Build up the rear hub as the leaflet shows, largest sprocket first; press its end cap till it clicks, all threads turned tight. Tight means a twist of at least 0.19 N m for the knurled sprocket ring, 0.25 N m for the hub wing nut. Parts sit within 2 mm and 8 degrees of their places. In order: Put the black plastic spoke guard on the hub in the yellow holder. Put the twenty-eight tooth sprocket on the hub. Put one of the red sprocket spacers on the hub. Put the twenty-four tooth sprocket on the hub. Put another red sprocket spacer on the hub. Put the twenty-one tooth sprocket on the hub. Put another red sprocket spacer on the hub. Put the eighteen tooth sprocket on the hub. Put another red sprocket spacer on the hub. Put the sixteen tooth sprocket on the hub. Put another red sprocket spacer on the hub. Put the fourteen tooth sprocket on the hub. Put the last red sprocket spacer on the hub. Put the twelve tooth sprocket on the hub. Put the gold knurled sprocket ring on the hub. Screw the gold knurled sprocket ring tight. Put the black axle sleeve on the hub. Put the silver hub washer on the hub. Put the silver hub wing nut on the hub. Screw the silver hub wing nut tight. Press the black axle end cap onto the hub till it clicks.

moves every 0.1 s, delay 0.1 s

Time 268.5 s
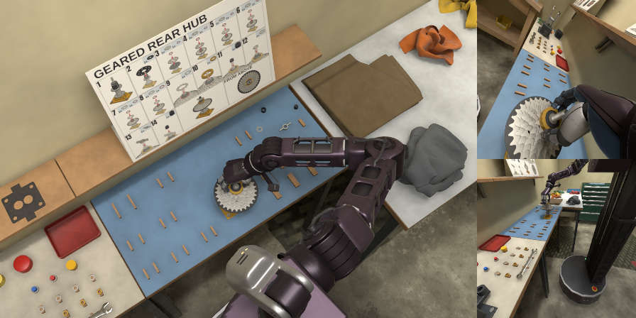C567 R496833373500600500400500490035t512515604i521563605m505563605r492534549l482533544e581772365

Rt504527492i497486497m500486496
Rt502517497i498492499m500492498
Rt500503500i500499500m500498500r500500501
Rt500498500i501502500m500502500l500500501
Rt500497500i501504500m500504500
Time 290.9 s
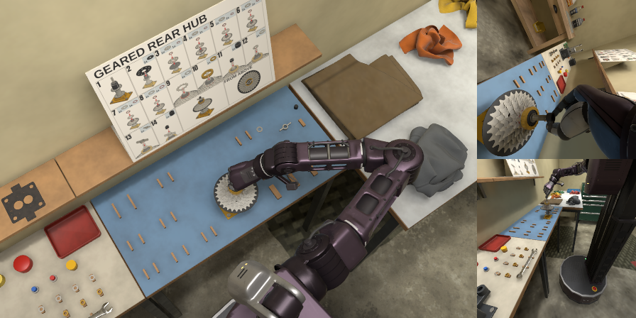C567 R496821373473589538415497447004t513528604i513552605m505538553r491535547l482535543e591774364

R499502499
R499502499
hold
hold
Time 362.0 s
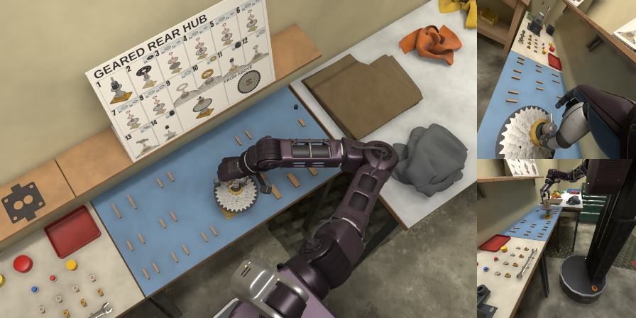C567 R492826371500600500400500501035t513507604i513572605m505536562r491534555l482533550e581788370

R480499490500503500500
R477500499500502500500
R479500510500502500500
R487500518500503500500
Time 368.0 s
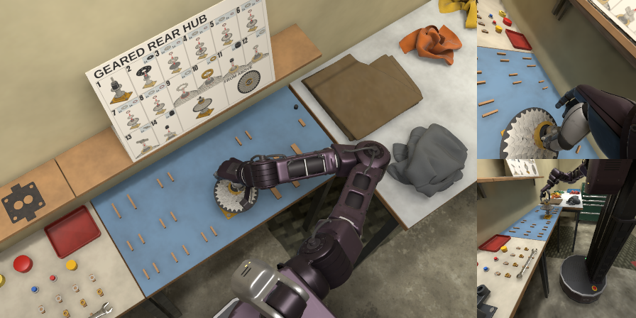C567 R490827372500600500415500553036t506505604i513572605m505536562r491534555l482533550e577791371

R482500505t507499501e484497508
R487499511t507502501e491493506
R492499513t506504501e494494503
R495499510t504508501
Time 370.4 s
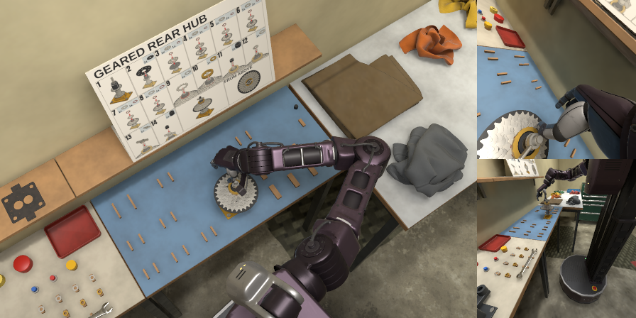C567 R489827380499600499416500555023t526518604i513572605m505536562r491534555l482533550e578786373

R501496497t464479494
R501490497t467479493
R502480498t472478492
R504474500t475481492
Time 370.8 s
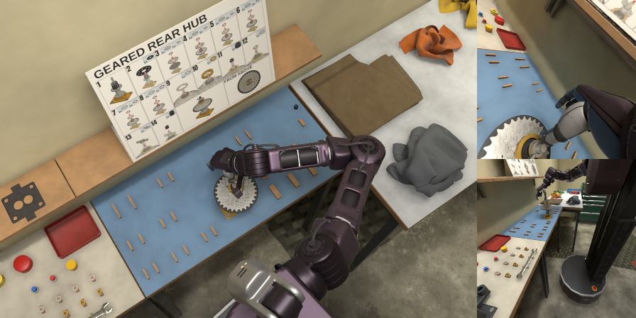C567 R487824378499600500416500555032t512509605i513572605m505536562r491534555l482533550e575787374

R502481499t500496499
Rt516508505
Rt518511506
Rt513508503
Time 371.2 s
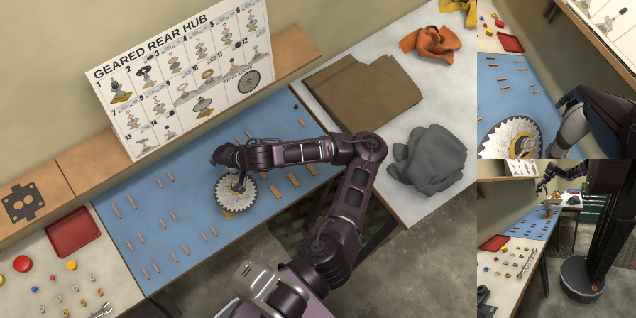C567 R488818379500600500416500554041t503501603i513572605m505536562r491534555l482533550e574785375

hold
hold
hold
Rt500497501i501504501m499501507
Rt500491501i504510501m499507524
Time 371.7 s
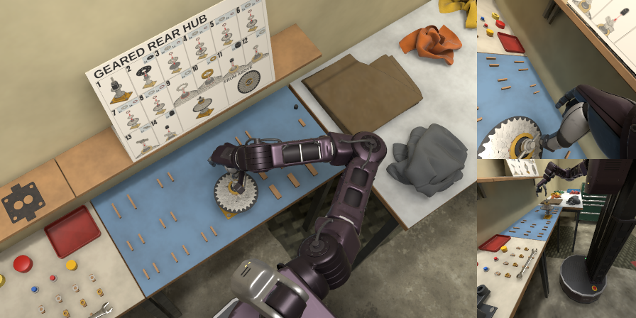C567 R488818379500600500416500554035t513507604i513572605m505536562r491534555l482533550e574785375

Rt500486499i505514499m499529538
Rt500487498i505512498m501548533
Ri503507498m501539518
Ri502503499m500525503
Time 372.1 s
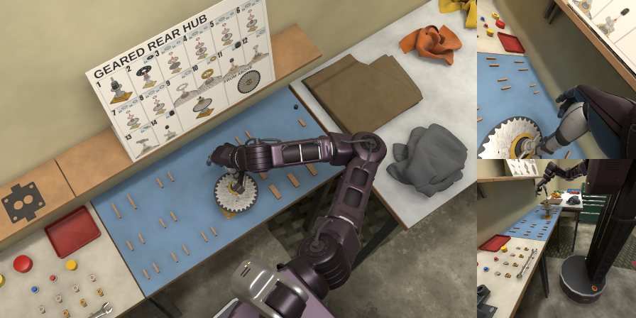C567 R488818379500600500416500553068t513494604i518586605m505562602r491534555l482533550e574785375

Rm500512500
hold
R502500502t500508501i500487501m500488500
R506503508t500511501i500484501m500489500
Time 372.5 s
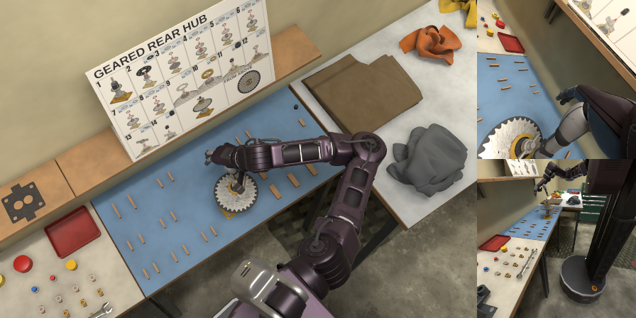C567 R488818379500600500416500553081t512490603i520589604m505589605r491534555l482533550e574785375

R512508516t500514501i500486501m500489500
R518515524t500512500i500488500m500488500
R523521530t500511500i500488500m500488500
R526523535t500512500i500489500m500488500
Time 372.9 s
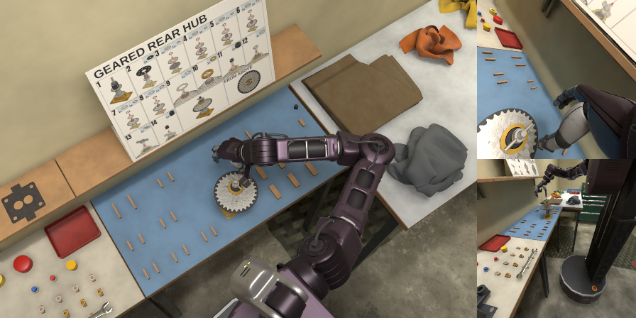C567 R492822385500600500415500553055t513504605i519571606m505574606r491534555l482533550e580783372

R528523538t500511500i500495500m500489500
R529522538t500510500i500495500m500494500
R529520538500502500500t500503500i500496500m500495500
R529518539500506500500t500504500
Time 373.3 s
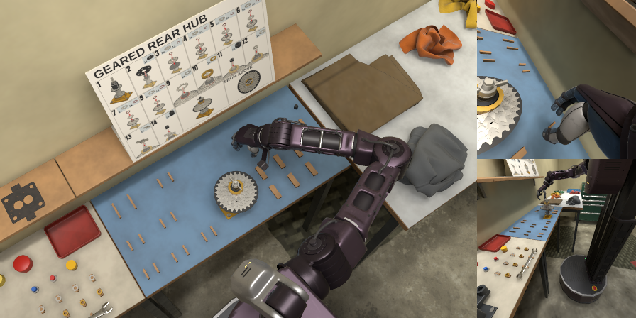C567 R504831400500600500415500553030t513518605i519561605m505560606r491534555l482533550e587779368

R529517539501509500500t500505499i500497500m500496499l500500499
R530516540501510500500t500502500i500499500m500500499l501500500
R530515540500510500500
R530514540500510500500t500499500m500501500
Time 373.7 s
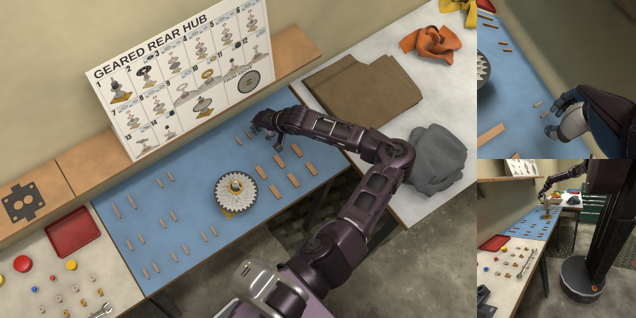C567 R517839417500600500422500562021t513522604i519557605m505556605r491534555l482533550e589779367

R530514540501510499500
R529514540501510499500
R529514539501510500500
R529515539501510500500e482514509
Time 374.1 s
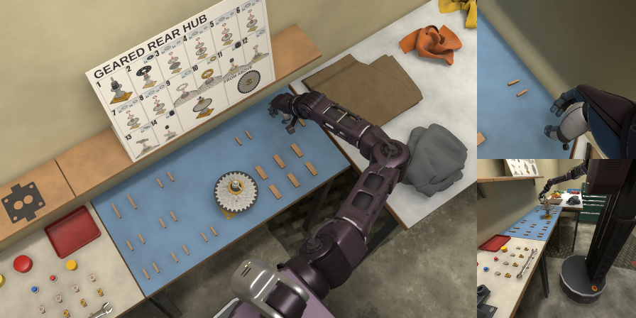C567 R530845434500600500431500572023t513521604i519557605m505557605r491534556l483533550e586782368

R526516536501510499500
R520515529500511499500
R515514520500510500500
R509512513501506500500
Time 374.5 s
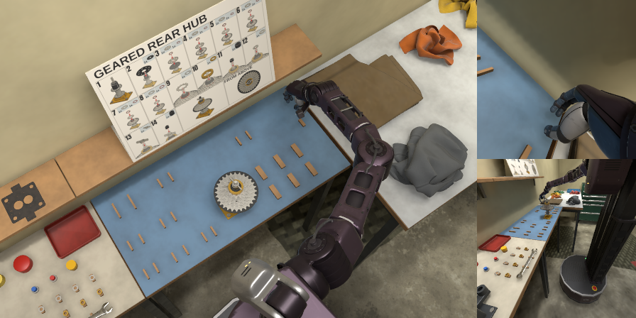C567 R542852449500600499443500582023t513521604i519557605m505557605r491534556l483533550e578788372

R504509507
R501504502
hold
hold
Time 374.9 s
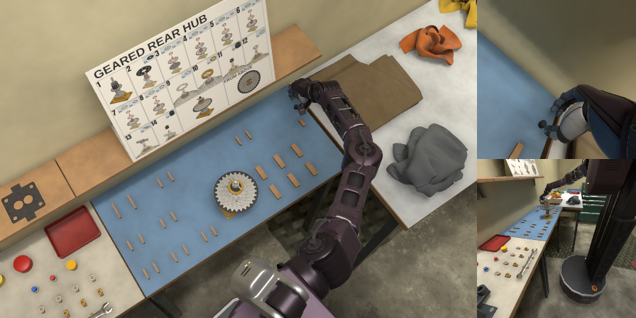C567 R545856453500600500447500585023t513521604i519557605m505557605r491534556l483533550e573792373

R499499498500501500500
hold
hold
hold
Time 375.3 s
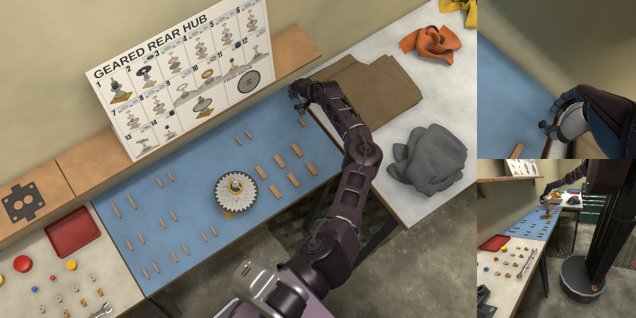C567 R544856453500600500448500585023t513521604i519557605m505557605r491534556l483533550e574792373

R500506498
R499512498
R498515498
R499515499
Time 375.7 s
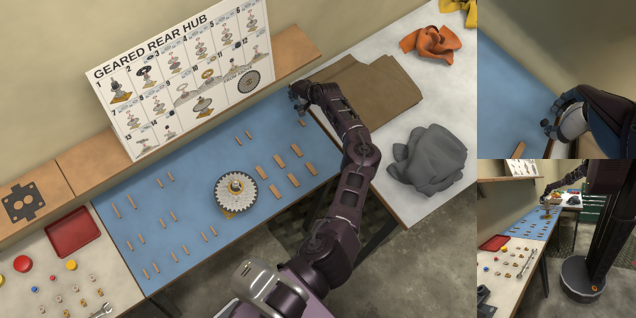C567 R545858453500600500448500585023t513521604i519557605m505557605r491534556l483533550e572793373

R500510499
R499505498
R499501498
hold
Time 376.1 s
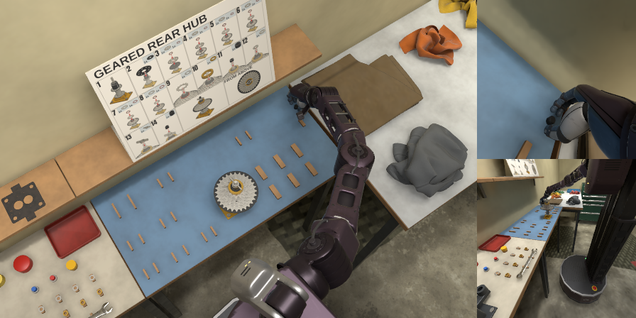C567 R544863453500600500448500585023t513521604i519557605m505557605r491534556l483533550e570796373

Rt500505500i500495500m500496500
hold
Rt500505500i500494500m500496500
Rt500504500i500494500m500496500
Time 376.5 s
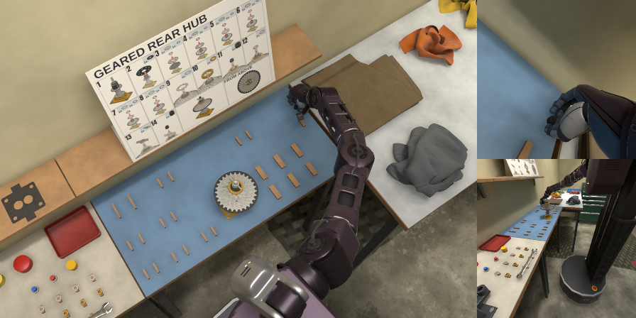C567 R544863453500600500448500585017t513525604i520553606m505554605r491534556l483533550e569796373

Rt500504500i500494500m500496500
Rt500504500i500494499m500496500
Rt500499500i500493499m500495500
Rt500503499i500498499m500499499
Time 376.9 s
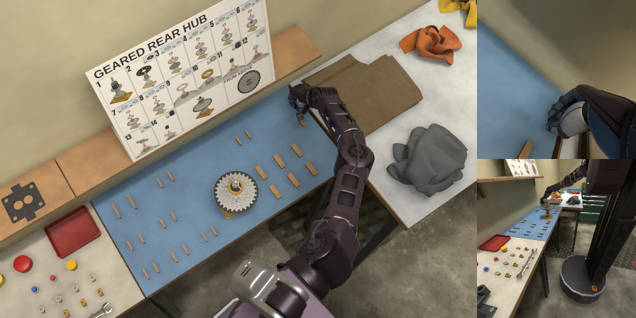C567 R544863453500600500448500585008t513528605i520547606m505550605r491534556l483533550e569796373

Rt501509497i499498499m500498498r500500498l500500498
Rt501512497
Ri499497499m500497499r500500497
Rt501508498i499495499l501500498
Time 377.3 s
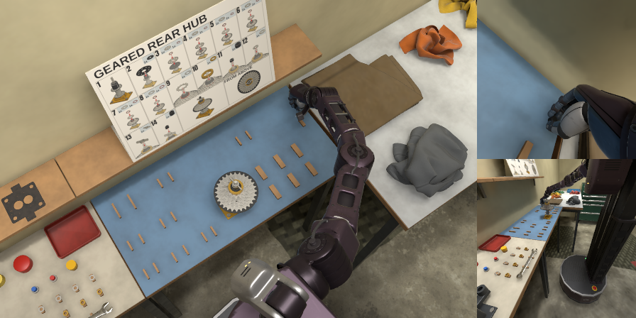C567 R544863453500600500448500585006t513529604i520546605m505550605r491534554l482533549e569796373

Ri499494498m500495498r500500498
Rr500500498l500500498
hold
R500498499500499499500i499496498r500500498l500500498
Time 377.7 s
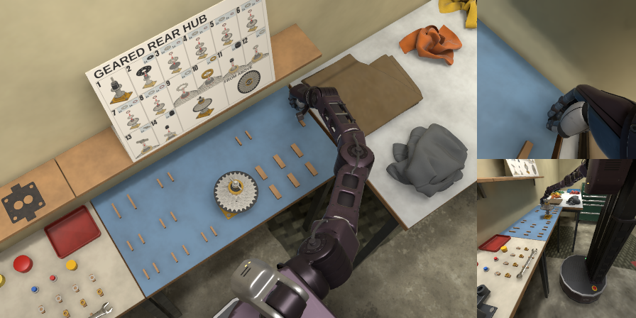C567 R544863453500600500448500585005t513530604i520546606m505550605r491534552l483533547e569796373

R499492498500498499500
R498486496500496500500t501508497r500501498l500501498
R492479485500492500500
R485474473500488500500
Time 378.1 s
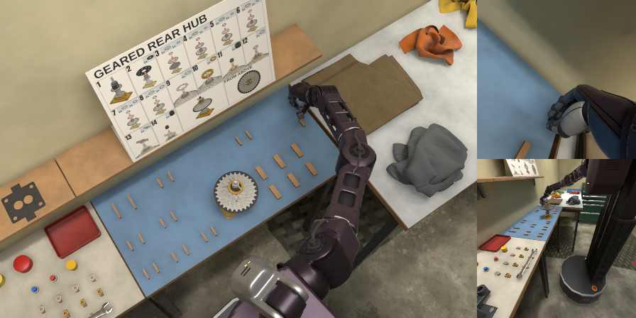C567 R544861453500600500445500584005t513530604i520546605m505550605r492534550l482533545e571795373

R479472462500486500500r500501498l500501499
R475472456500486501500
R473473453499486501500
R473475453499485500500
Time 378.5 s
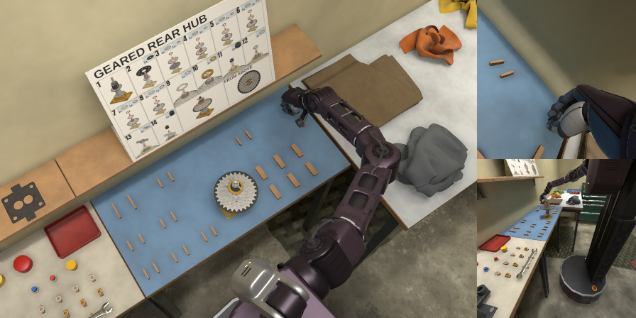C567 R536850439500600501431500572005t513530604i520546605m505550605r492535548l482535543e585785369

R473475453499485500500
R472475453499485501500
R472476453499486501500
R472477453499486501500
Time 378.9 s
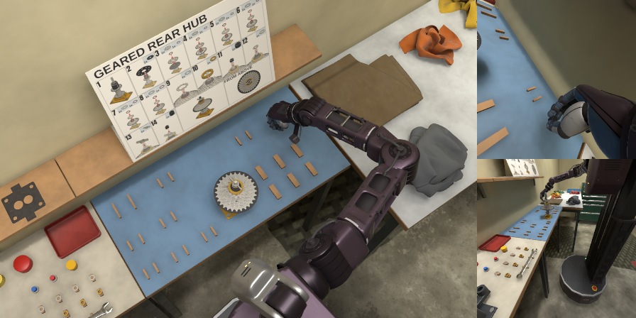C567 R525839420500600501417500556005t513530604i520546605m505550605r492536547l482535543e592776365

R472477453499485500500
R472477453499485500500
R472477453499485500500
R472478452499485501500
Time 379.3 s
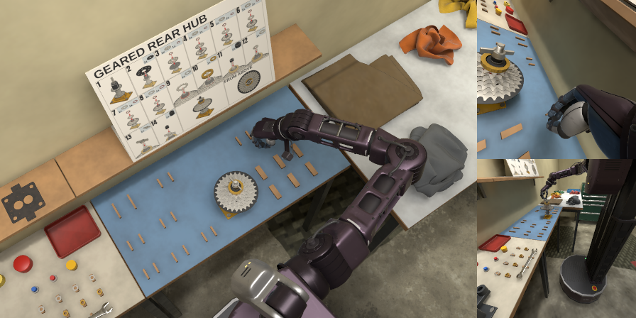C567 R514830401500600500408500538005t513530604i520546605m505550605r492536547l482535543e593773364

R472480453499486501500
R473482455500486500500
R477486462500485500500e488508509
R481490468499484500500
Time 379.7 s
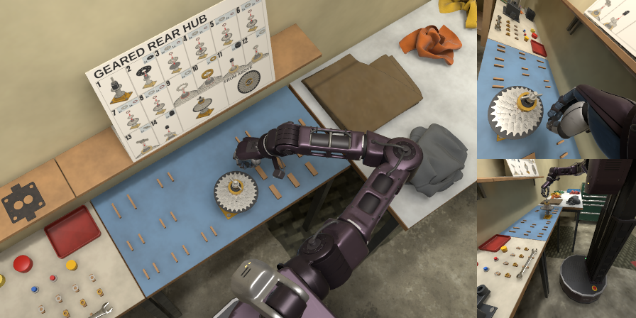C567 R502822382500600500402500519005t513530604i520546605m505550605r492536547l482535543e590775366

R486496478499488500500
R491501485499493500500
R495502493500497500500
hold
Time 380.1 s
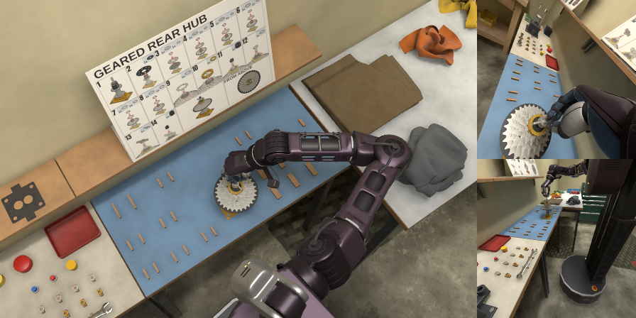C567 R496820372500600500400500502005t513530604i520546605m505550605r492536547l482535543e586778369

hold
hold
R500501499499500501500
R500503499
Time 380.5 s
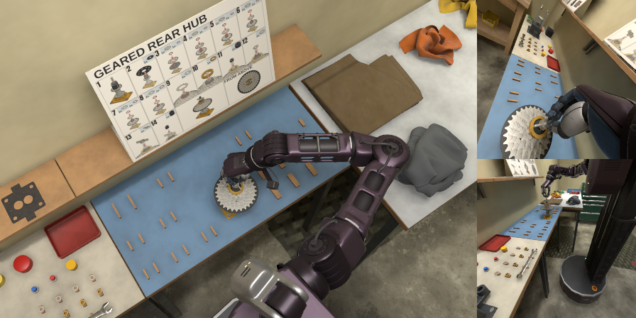C567 R496820372500600500400500501005t513530604i520546605m505550605r492536547l482535543e585779370

R499503499
R499502499
R499502499
R500502499
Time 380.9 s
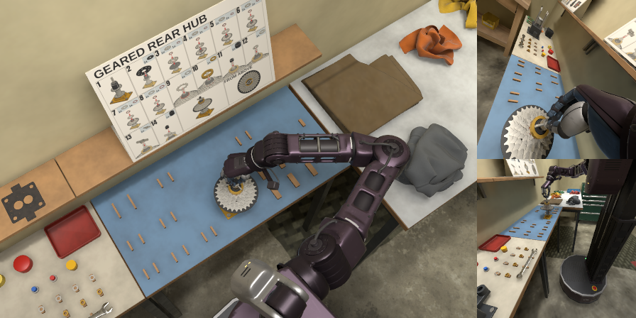C567 R496821372499600499400499501005t513530604i520546605m505550605r492536547l482535543e586779369

R499502499
R499502499
hold
R500501500
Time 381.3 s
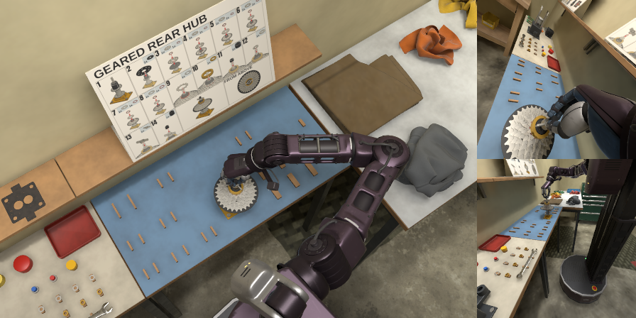C567 R496822372499600499400499501005t513530604i520545605m505550605r492536547l482535543e586779369

Rt502507498i499498499r500501500
Rt502505499m500496499
Rr500500501l501500501
R499501499
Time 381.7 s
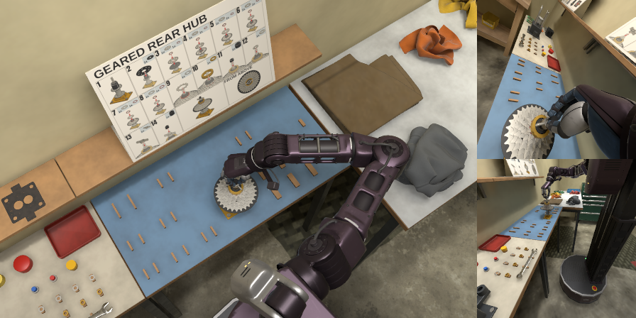C567 R496822372499600499400499501006t513529604i520546605m505550605r492536547l482535543e586779369

R499502499t500506498r500499501
R500503498
R500503499
hold
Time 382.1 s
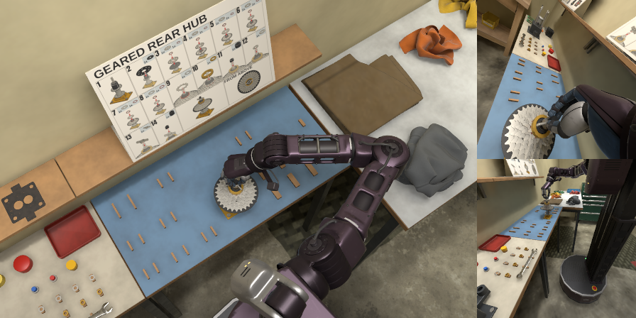C567 R496823372499600499400499501006t513530604i520546605m505550605r492535549l482535544e586779369

hold
hold
R500501499t501510497i499496499m500494497
R499503499t501513495i499494498m499492496
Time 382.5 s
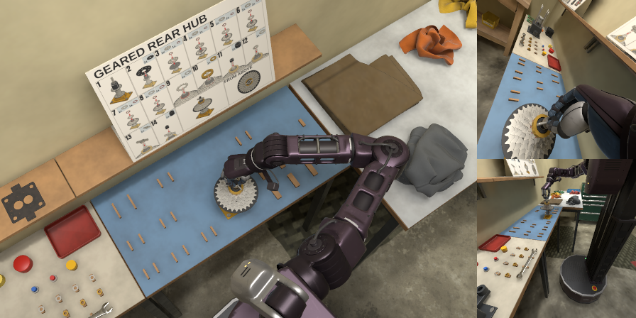C567 R496824372499600499400499501006t513530604i520546605m505550605r492535549l482535544e586780369

R499504499t501514495r500501499
R500505498t501514495i499494498l500500499
R500505499t502516494i499493498m500492496
R499506499t502518493i498493497m500491496r500500499
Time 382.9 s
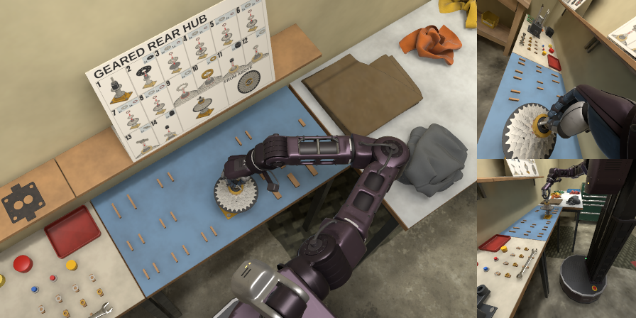C567 R496824372499600499400499501003t513531604i520545605m504549604r492536548l482535543e586780369

Ri498493497m500490495
hold
Ri499495498
hold
Rt501518492
R499501499
R499499499
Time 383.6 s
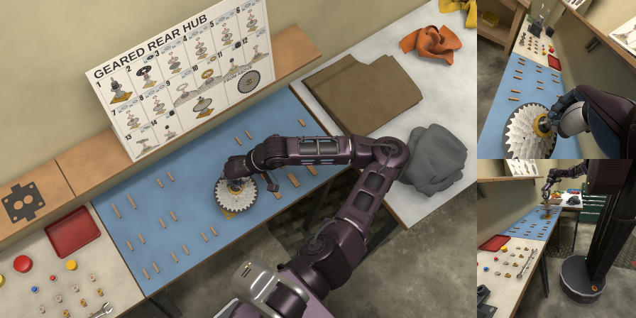C567 R496825372499600499400499501002t514531604i520543604m504549604r492536547l482535543e586780369

R499496499
R499494499
Rt500515494m501491496
Rt500517493i498494497m501489494
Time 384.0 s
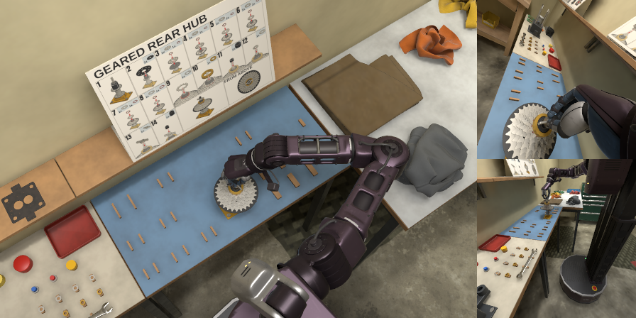C567 R496824372499600499400499501002t514532603i520544605m504550605r492536547l482535543e586780369

hold
hold
R499498499t500514495i499496498m499491496
R500497499t500505499i500499500m499497499
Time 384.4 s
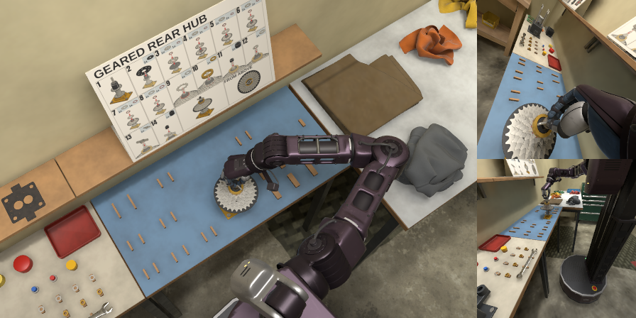C567 R496824372499600499400499500003t514531604i520544604m507550605r492536547l482535543e586780369

R501490499t500499500i500501500m500501500
R503482499m500501500
R516477499t500497500i500502500m500502500
R530476500t500488500i500515500m500512500r500500501l500500502
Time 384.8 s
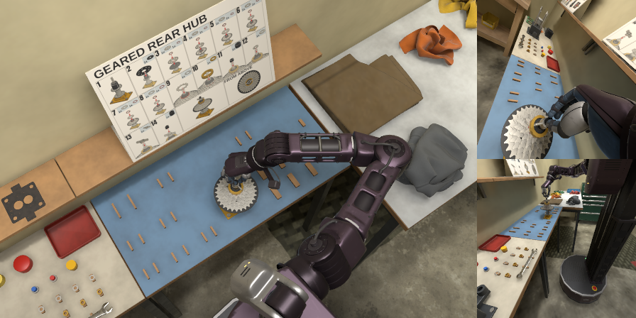C567 R497819372499600499400499500005t513530604i520545604m506551605r492536547l482535543e586778369

R539474500501500499500t499476500i501523501m500523500r500498505l500499503
R539476500t499477500i500526500m499521500r500499504l500498505
R524484500i500518500
R508494500t500493500r500500502l500500502
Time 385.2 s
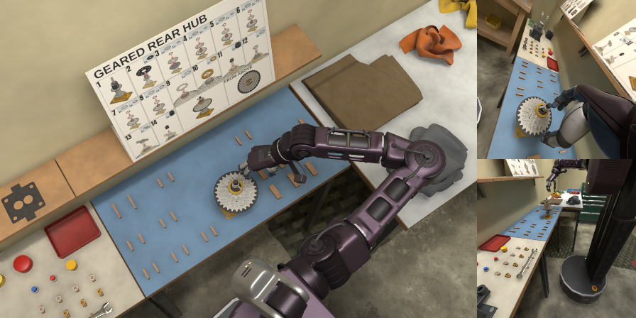C567 R513809372500600500400500501051t513508604i520570605m506573605r492535551l482533547e599763359

Rt500497500l500500501
Rr500500502l500500501
Rl500500501
Rr500500502l501500501
